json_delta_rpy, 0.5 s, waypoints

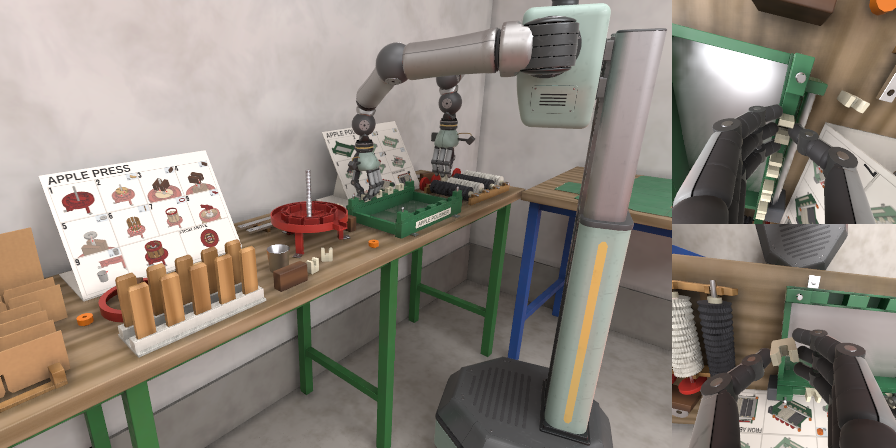R 360 -201 137, 0 0 -100, 17 99 0, 26, tips 0 -22 144, 23 18 146, 0 22 147, -23 18 146. L 578 -1 80, -5 -1 -100, 98 -19 -4, 11, tips 0 14 145, 23 -11 146, 0 -14 147, -23 -10 146. Base. Camera 41 1343 499, 41 -85 -34, -90 -43 -1

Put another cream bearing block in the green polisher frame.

{"right": {"position": {"x": -0.1, "y": 0.1, "z": 0.1}, "grip": 0.09, "thumb": {"thumb_x": 0.0, "thumb_y": 3.9, "thumb_z": -0.6}, "index": {"index_x": 0.0, "index_y": 0.7, "index_z": -0.3}, "middle": {"middle_x": 0.0, "middle_y": -6.2, "middle_z": -1.6}, "ring": {"ring_x": 0.0, "ring_y": 0.6, "ring_z": 0.0}}, "left": {"position": {"x": 0.5, "y": 0.5, "z": -3.2}, "rotation": {"roll": 0.1, "pitch": -0.2, "yaw": 0.0}, "grip": 0.00, "thumb": {"thumb_x": 0.0, "thumb_y": -4.6, "thumb_z": -1.7}, "index": {"index_x": 0.0, "index_y": 1.2, "index_z": -0.4}, "middle": {"middle_x": 0.0, "middle_y": 6.8, "middle_z": -2.2}, "ring": {"ring_x": 0.0, "ring_y": 0.1, "ring_z": 0.0}}}
